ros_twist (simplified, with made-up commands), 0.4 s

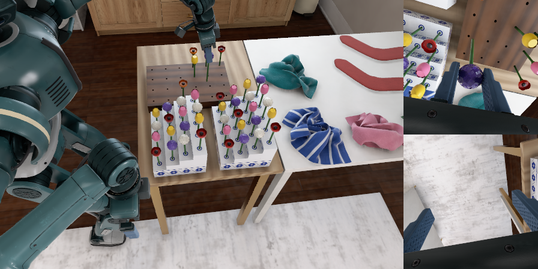R 315 -363 319, 0 0 -100, 0 100 0, 110. L 555 187 257, 15 0 -99, -5 100 0, 32. Base. Camera 418 -599 945, 9 55 -83, 99 -11 3

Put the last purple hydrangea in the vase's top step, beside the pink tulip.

right_twist: {linear: {x: 0.000, y: 0.000, z: 0.000}, angular: {x: 0.00, y: 0.00, z: 0.00}}
right_gripper: {position: 0.110}
left_twist: {linear: {x: -0.122, y: -0.171, z: 0.056}, angular: {x: 0.00, y: 0.01, z: -0.05}}
left_gripper: {position: 0.023}
cmd_vel: {linear: {x: 0.000, y: 0.000}, angular: {z: 0.000}}
